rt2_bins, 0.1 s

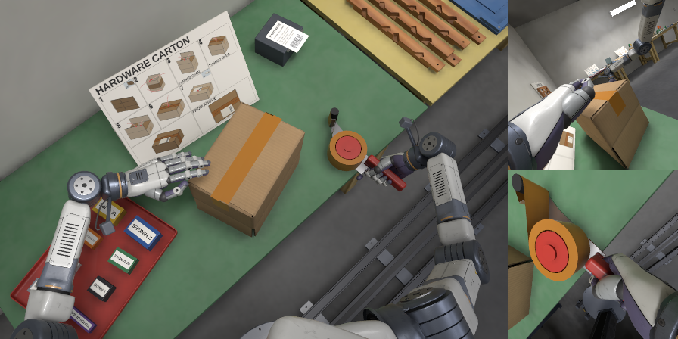R 443 -422 813, -13 94 -31, 43 -23 -87, 0, tips 26 71 94, 23 77 124, 7 33 71, -9 31 68, -24 22 64. L 546 65 1009, -16 -56 -82, -1 83 -56, 28, tips 42 -98 68, 25 -137 104, 5 -145 110, -15 -132 109, -38 -114 95. Base. Camera 142 44 2030, 35 -14 -93, -39 -92 0

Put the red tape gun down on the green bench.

0 128 128 128 128 128 128 198 124 103 139 127 141 128 126 153 151 127 153 154 130 153 151 128 128 128 128 128 128 180 128 128 128 128 128 128 128 128 128 128 128 128 128 128 128 128 128 128
